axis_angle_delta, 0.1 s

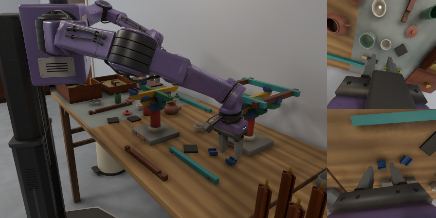R 574 -338 851, 14 9 -99, -50 86 1, 45. L 430 319 924, 0 0 -100, -57 82 0, 33. Base. Camera 211 -1066 1304, 18 92 -36, 98 -19 0

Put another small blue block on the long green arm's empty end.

right position: 0.3 0.2 -1.4; rotation: -0.02 -0.75 -0.66 0.3
left position: 0.0 0.0 0.0
base: 0.0 0.0 0.0
